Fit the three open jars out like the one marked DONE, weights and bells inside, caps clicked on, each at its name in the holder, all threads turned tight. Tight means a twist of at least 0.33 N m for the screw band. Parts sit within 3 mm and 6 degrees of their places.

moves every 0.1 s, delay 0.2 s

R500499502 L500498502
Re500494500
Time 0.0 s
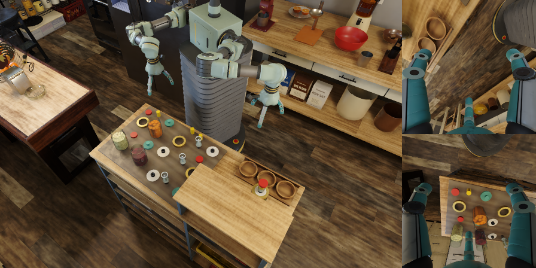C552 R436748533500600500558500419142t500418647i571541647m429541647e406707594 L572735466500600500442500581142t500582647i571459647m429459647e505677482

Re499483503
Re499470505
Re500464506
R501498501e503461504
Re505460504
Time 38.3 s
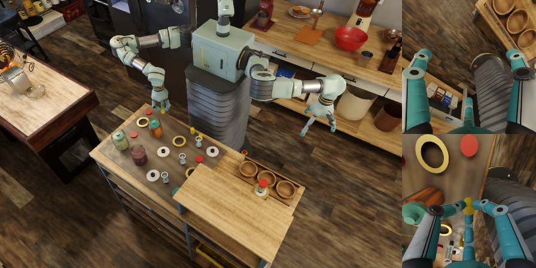C552 R442777514499600500584500554015t500485646i513508646m485508646e390706560 L625735447500600500423500436142t500582647i571459647m429459647e556671442

R542485454500503499500
R538490451499504500500
R534493448499504500500
R529496444499504500500
R525497442499503500500
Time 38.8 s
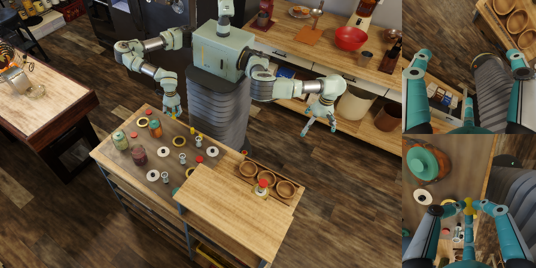C552 R460770496500600501587500550015t500485646i513508646m485508646e403698534 L626735447500600500423500436142t500582647i571459647m429459647e556671442

R520498440499503500500
R515499439499503500500
R510499438499503500500
R507499438499503500500i489492493
R503499441499503500500
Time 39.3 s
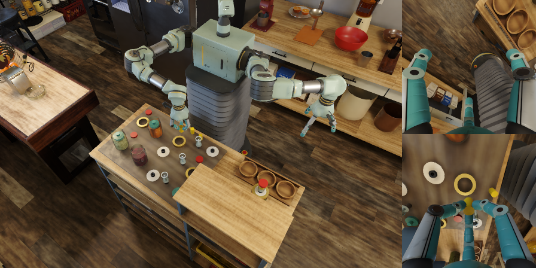C552 R471769471500600501589500546015t500485646i513508646m485508646e419698517 L626735447500600500423500436142t500582647i571459647m429459647e556671442

R501499444499503500500
R499499452499503500500
R499499460
R499500472499502500500
R499501482
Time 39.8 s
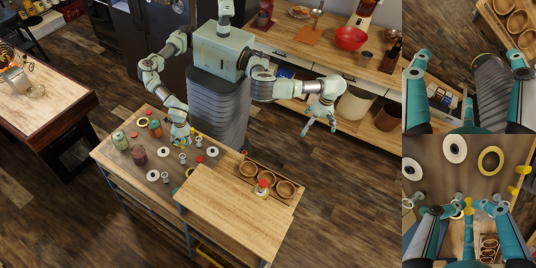C552 R473769446500600501591500542015t500485646i513507646m485508646e436703505 L626735447500600500423500436142t500582647i571459647m429459647e556671442

hold
R499500498
hold
R499499502
hold
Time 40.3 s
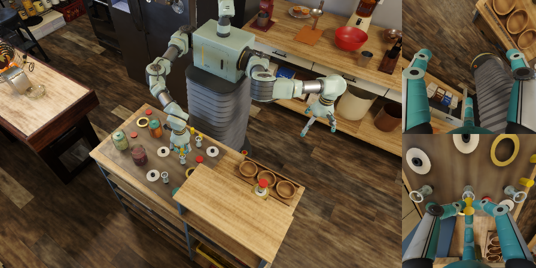C552 R473770437500600501592500540015t500485646i513507646m485508646e444705502 L626735447500600500423500436142t500582647i571459647m429459647e556671442

hold
R500500502
R499502502
R499504502
R499505503
R499506503
R499506503
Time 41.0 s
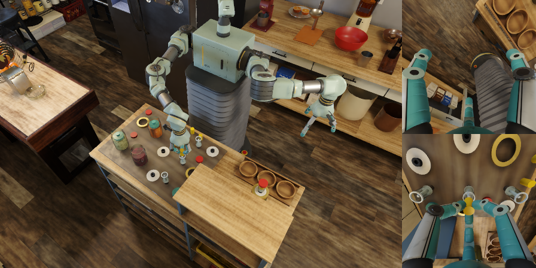C552 R473771437500600500592500540015t500485646i513507646m485508646e444706502 L626735447500600500423500436142t500582647i571459647m429459647e556671442

R499506502
R500506502
R500506501
R500506502
R500505502
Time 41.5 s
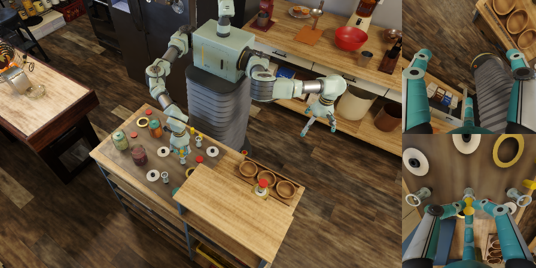C552 R472774437500600500592500540015t500485646i513507646m485508646e443708502 L626735447500600500423500436142t500582647i571459647m429459647e556671442

R500505502
R500506502
R500506502
R500506502
R500505502
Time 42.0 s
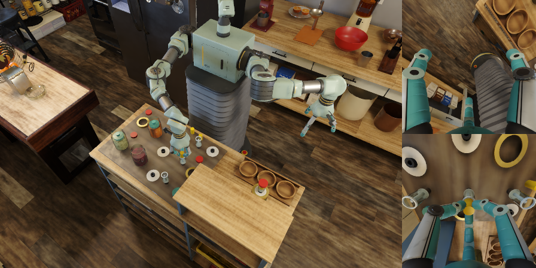C552 R472777437500600500592500540015t500485646i513507646m485508646e444710502 L626735447500600500423500436142t500582647i571459647m429459647e556671442

R500504502
hold
hold
hold
Rt500507497i491495496m510494495
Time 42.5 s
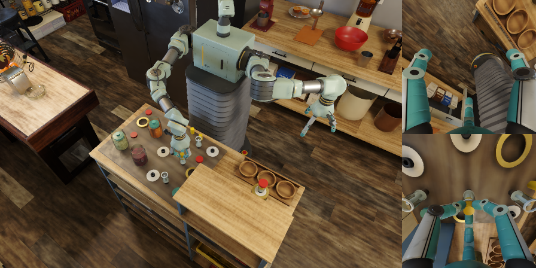C552 R472779437500600500592500540015t500485646i513507646m485508646e444712502 L626735447500600500423500436142t500582647i571459647m429459647e556671442

Rt500503499i497498499m503498499
Rt500499500i501500500m499500500
Rt500498500i502501500m498501500
Rt500497500i503501500m497502500
Rt500496500i503502500m497502500
Rm497502500
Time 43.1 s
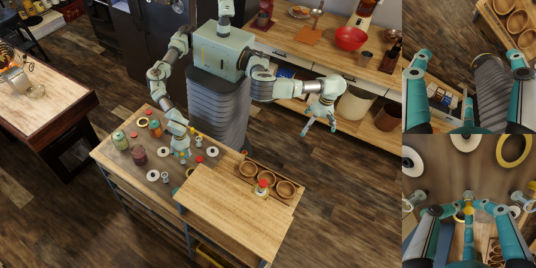C552 R472779437500600500592500540019t500483647i515508646m484509646e444712502 L626735447500600500423500436142t500582647i571459647m429459647e556671442

hold
Rt500499500i501501500m499500500
Rt500499500i501501500
Rt500499500i501501500
Rt500499500i501501500
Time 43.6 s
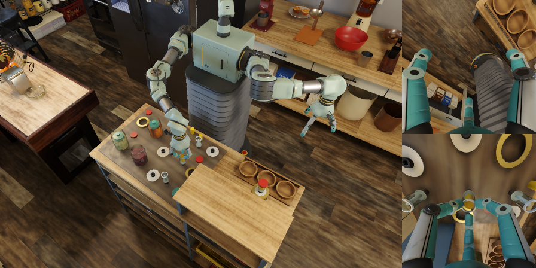C552 R472779437500600500592500540026t500479647i518510646m480511646e444712502 L626735447500600500423500436142t500582647i571459647m429459647e556671442

Rt500499500
hold
R500497502
R500492502
R499486502
R494482505
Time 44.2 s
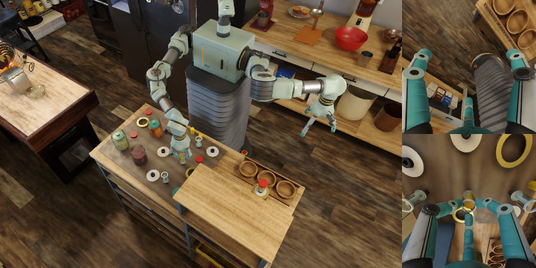C552 R472779437500600500592500540028t500478647i519511647m480511646e444712502 L626735447500600500423500436142t500582647i571459647m429459647e556671442

R488482510
R478485517500501500500
R468490524500502500500 L499498502
R458495530500503500500
R452500534500503500500
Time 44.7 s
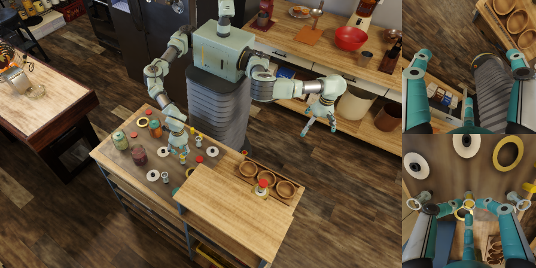C552 R469774439500600500592500540028t500478647i519511647m480511646e439708504 L626735447500600500423500436142t500582647i571459647m429459647e556671442

R452510534500503500500
R457521531500503500500
R468529524
R478532517
R488528510
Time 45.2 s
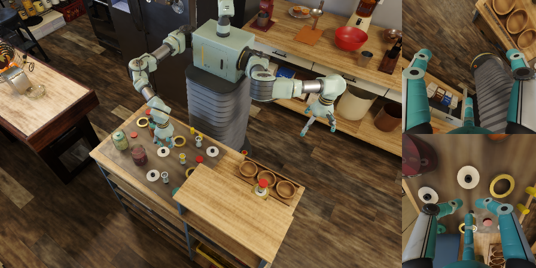C552 R451776452500600500593500536028t500478647i519511647m480511646e420709515 L625735447500600500423500436142t500582647i571459647m429459647e556671442

R494522506500501500500
R497512504
hold
R500500502500500500500
R500499501
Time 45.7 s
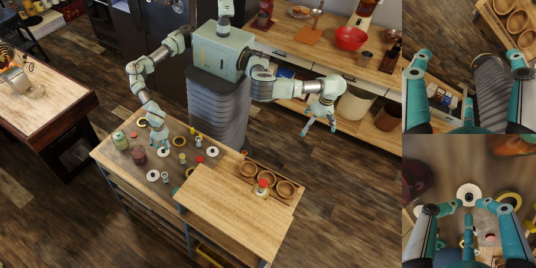C552 R445787456500600500594500535028t500478647i519511647m480511646e416716520 L626735447500600500423500436142t500582647i571459647m429459647e556671442

hold
hold
R500505502t500496500i503502500m497502500
R500512502
R500520502t500497500
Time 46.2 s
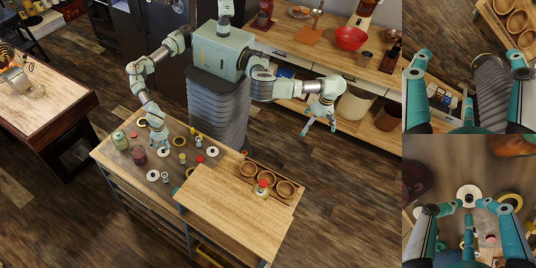C552 R445787456500600500594500534028t500478647i519511647m480511646e416717520 L626735447500600500423500436142t500582647i571459647m429459647e556671442

R500523502
R500522502i501500500
R500517501
R500510501
hold
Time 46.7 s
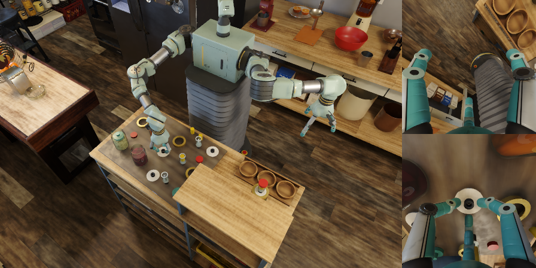C552 R445795456500600500594500535035t500474647i522513647m477513646e417722520 L626735447500600500423500436142t500582647i571459647m429459647e556671442

hold
hold
Rt500505500i496498500m504498500
hold
Rt500505500
Rt500505500i496498500m504498500
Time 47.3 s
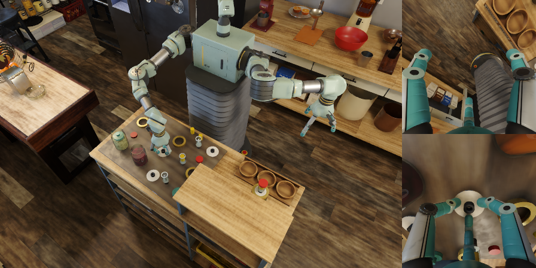C552 R445797456500600500594500535034t500475647i522513646m478512646e417724520 L626735447500600500423500436142t500582647i571459647m429459647e556671442

Rt500505500i496498500m504498500
Rt500505500i496498500m504498500
Rt500505500i496498500m504498500
Rt500501500i501500500m504498500
Rt500499500i501500500m502499500
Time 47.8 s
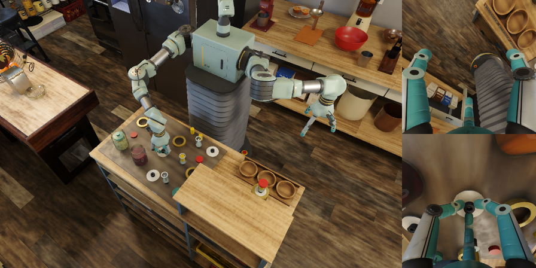C552 R445797456500600500594500535020t500483647i516510646m484509646e417724520 L626735447500600500423500436142t500582647i571459647m429459647e556671442

Rt500505497i494496497m506497497
Rt500511495i486492493m511494494
Rt500515493i482490490m515491491
R500496502i484491491
R500491502t500513494
R499481502t500512494
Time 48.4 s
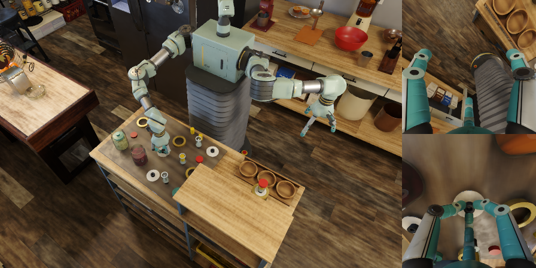C552 R445798456500600500594500535015t500485646i514509646m486508646e417724520 L626735447500600500423500436142t500582647i571459647m429459647e556671442

R498471502
R495460502500501500500
R491451503500502500500
R483444505500504500500
R474442507500507500500e488459511 Le498500500
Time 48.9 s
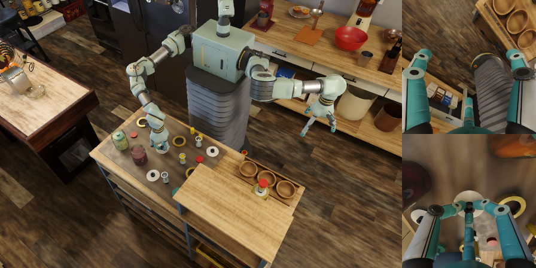C552 R444788456500600500594500534015t500485646i514509646m486508646e416719520 L626735447500600500423500436142t500582647i571459647m429459647e556671442

R464447509500509500500
R456456511500510500500
R449469513500512499500
R443482514500513499500
R438492515500515500500
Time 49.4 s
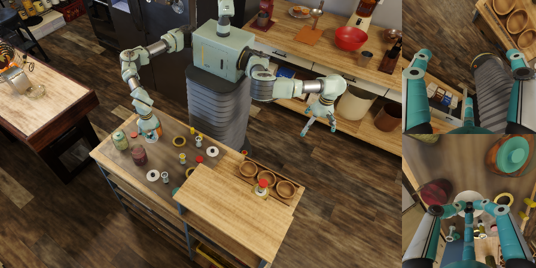C552 R431767459500600500597500524015t500485646i514509646m486508646e410703525 L626735447500600500423500436142t500582647i571459647m429459647e556671442

R435497515500515500500
R435499515500515500500
R437499515500515500500
R443499514500514501500
R451498513500512501500
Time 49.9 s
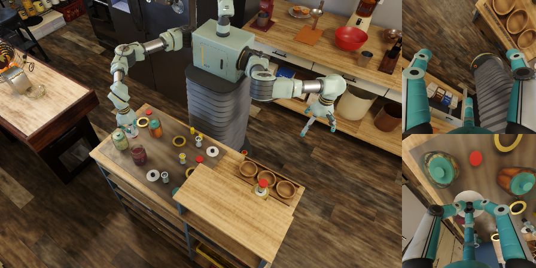C552 R405764464501600500600499503015t500485646i514509646m486508646e403702534 L625735447500600500423500436142t500582647i571459647m429459647e556671442

R462500510500509501500
R474502508500506500500
R485503505
hold
R498499502500501501500
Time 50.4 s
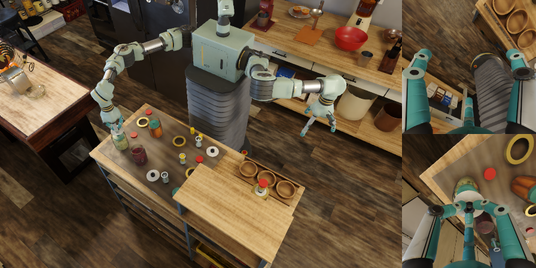C552 R387765468500600500599500488015t500485646i514509646m486508646e401703537 L625735447500600500423500436142t500582647i571459647m429459647e557671442

hold
hold
hold
R500500502
R500501502
R500504501
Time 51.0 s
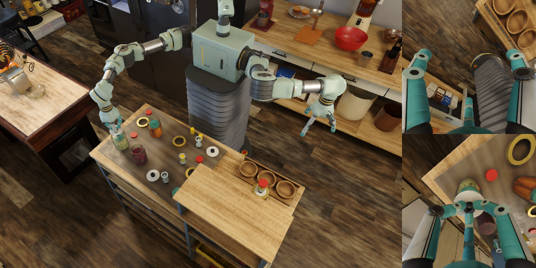C552 R386765468500600500599500487015t500485646i514509646m486508646e401704537 L626735447500600500423500436142t500582647i571459647m429459647e557671442

R500505501i486490492m515490491
R500506501
R500505501
R500505501
R500506502
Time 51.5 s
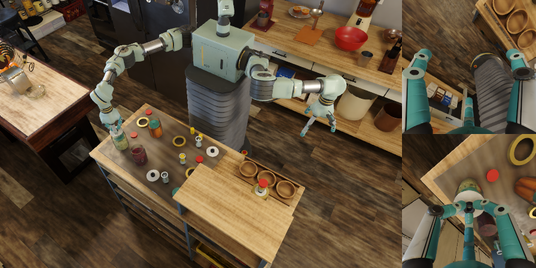C552 R386767468500600500599500487015t500485646i515508646m486508646e401705537 L625735447500600500423500436142t500582647i571459647m429459647e557671442

R501506502
hold
R500499502
hold
hold
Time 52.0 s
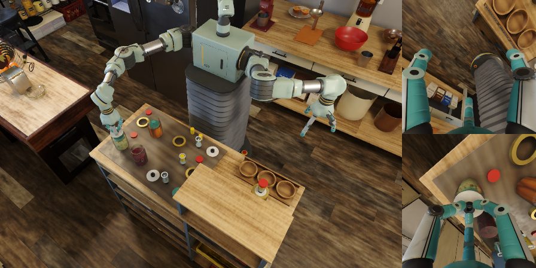C552 R386769468500600500599500487015t500485646i515508646m486508646e401706537 L626735447500600500423500436142t500582647i571459647m429459647e557671442

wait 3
Rt500511495i486492493m513491492
Rt500505498i494496497m506496497
R501498502t500499500i501500500m499500500
Rt500498500i502501500m499501500
Rt500497500i502501500m498501500
Rt500497500i503502500m497502500
Rt500489500i508504500m491505500
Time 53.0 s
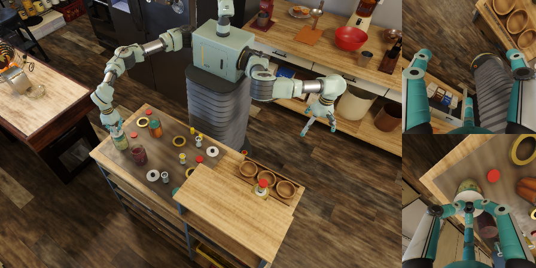C552 R386769468500600500599500487019t500483646i516509646m485509646e401706537 L626735447500600500423500436142t500582647i571459647m429459647e557671442

Rt500482500i515509500m484509500
Rt500476500i521512500m479512500
Rt500475500i523513500m477513500
Ri516509500
hold
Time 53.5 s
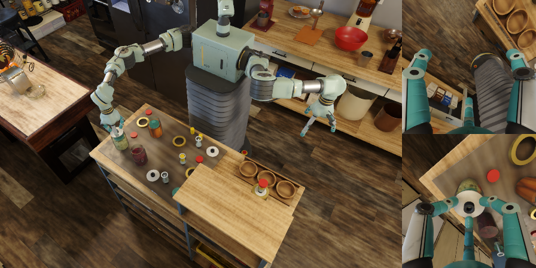C552 R386769468500600500599500487053t500465647i530517646m471517646e401706537 L625735447500600500423500436142t500582647i571459647m429459647e557671442

hold
hold
Rt500499500
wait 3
R500498501
R500497501
R500496502
R500492502
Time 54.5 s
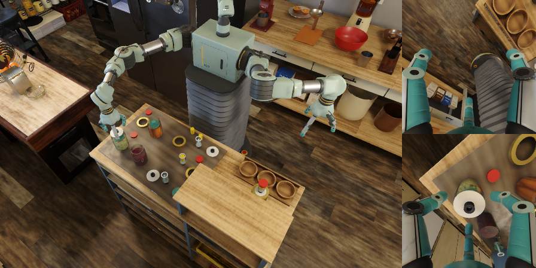C552 R386769468500600500599500487089t500447647i545526646m455526646e401706537 L625735447500600500423500436142t500582647i571459647m429459647e557671442

R500487502
R502483504
R505480508
R510482517
R516486528
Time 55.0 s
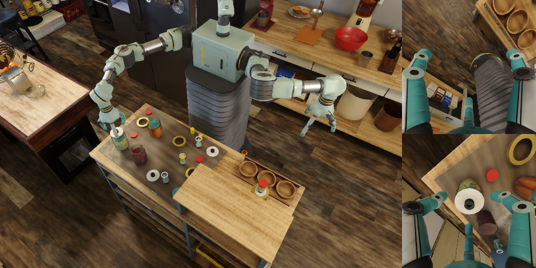C552 R386765468500600500599500487089t500447647i545526646m455526646e401705537 L625735447500600500423500436142t500582647i571459647m429459647e557671442

R523491539
R529493548
R533498555
R535503558
R534516557
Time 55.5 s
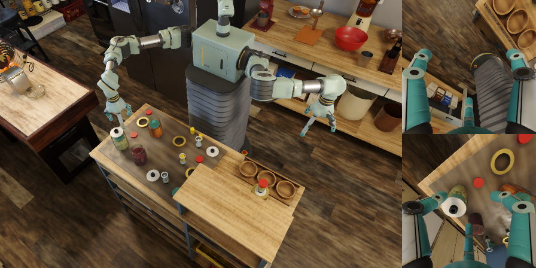C552 R394760481499600500599501487089t500447647i546526646m455526646e394700550 L625735447500600500423500436142t500582647i571459647m429459647e557671442

R532529552
R526541544
R521549535
R515549524
R510545516
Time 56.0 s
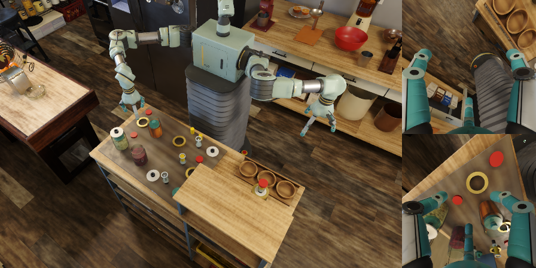C552 R407770502499600500599501487089t500447647i546526646m455526646e388703569 L625735447500600500423500436142t500582647i571459647m429459647e556671442

R506536509
R503527505
R501517503
hold
hold
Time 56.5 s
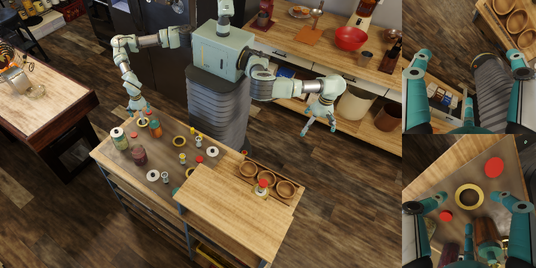C552 R410787508500600500599500487089t500447647i546526646m455526646e388713573 L625735447500600500423500436142t500582647i571459647m429459647e556671442

hold
R500505501
R501512501
R501520501
R501524501
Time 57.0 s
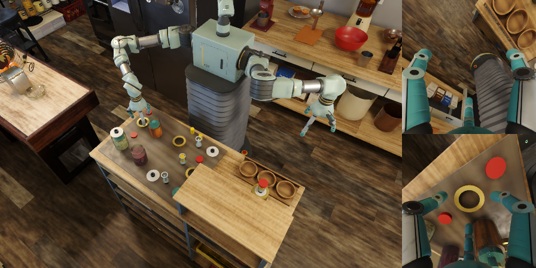C552 R410789508500600500599500487089t500447647i546526646m455526646e388715573 L625735447500600500423500436142t500582647i571459647m429459647e556671442

R500522501
R500517501
R500510501
hold
R501500501
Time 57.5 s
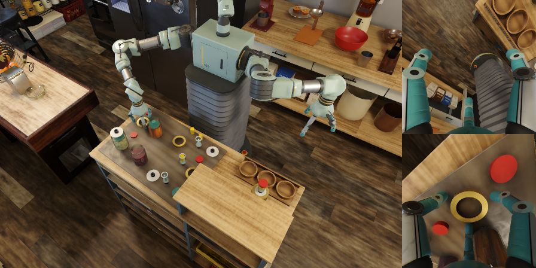C552 R410798508500600500599500487089t500447647i546526646m455526646e388720572 L625735447500600500423500436142t500582647i571459647m429459647e556671442

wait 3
Rt500504500i496498500m504498500
Rt500505500m505497500
Rt500505500i496498500
Rt500505500i496497500m504497500
Rt500505500i496497500m504498500
